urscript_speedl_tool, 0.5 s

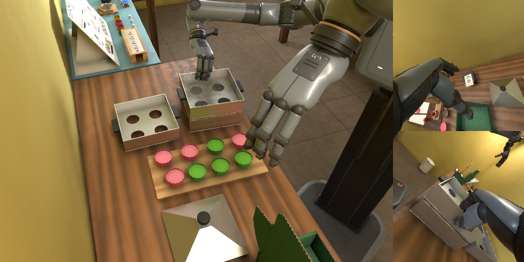R 28 742 998, -10 92 -39, 33 -34 -88, 0, tips 16 39 123, 24 53 125, 6 53 124, -13 52 121. L 132 369 362, 0 100 0, 71 0 70, 96, tips 17 13 122, 29 -106 123, 6 -107 125, -18 -107 121. Base. Camera 840, 0 72 69, 100 0 0

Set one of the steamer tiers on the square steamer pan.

speedl(in_tool([-0.001, -0.006, 0.009, -0.04, 0.03, 0.01]), a=5) # right
rq_move(255) # right
set_thumb([0.000, 0.000, 0.000]) # right
set_index([0.000, -0.002, -0.002]) # right
set_middle([0.000, 0.003, 0.002]) # right
set_ring([0.000, 0.000, 0.000]) # right
speedl(in_tool([0.000, 0.000, 0.000, 0.00, 0.00, 0.00]), a=5) # left
rq_move(0) # left
set_thumb([0.000, 0.000, 0.000]) # left
set_index([0.000, 0.000, 0.000]) # left
set_middle([0.000, 0.000, 0.000]) # left
set_ring([0.000, 0.000, 0.000]) # left
set_base([0.000, 0.000, 0.000])
